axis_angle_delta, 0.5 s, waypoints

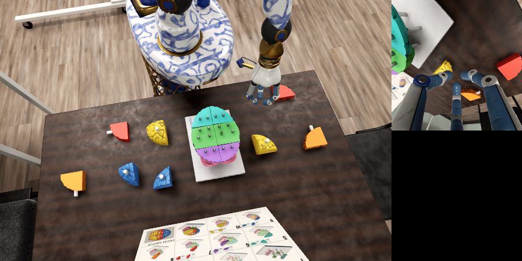R 365 161 887, 25 -8 -96, 3 100 -7, 20, tips 0 -18 146, 15 9 147, -15 9 146. Base. Camera 635 -189 1566, -36 14 -92, 43 90 -3

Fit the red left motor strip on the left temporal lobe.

position: -6.0 9.6 -4.7; rotation: -0.35 -0.10 0.93 42.1; gripper: 2.0; thumb: 0.0 0.0 0.0; index: -0.1 0.0 -0.1; middle: 0.0 0.0 0.0
base: 0.0 0.0 0.0
